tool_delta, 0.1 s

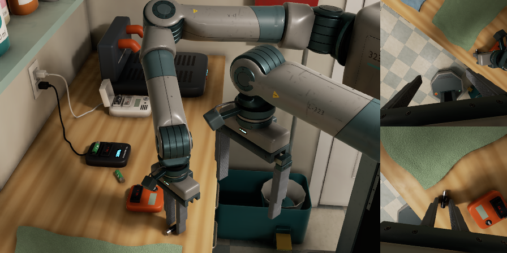R -36 848 798, 0 100 0, -66 0 75, 29. L 109 587 638, 0 100 0, -64 0 77, 128. Camera 867, 0 57 82, 100 0 0

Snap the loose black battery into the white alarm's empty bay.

R500500500500500499500 L500500500500500500500
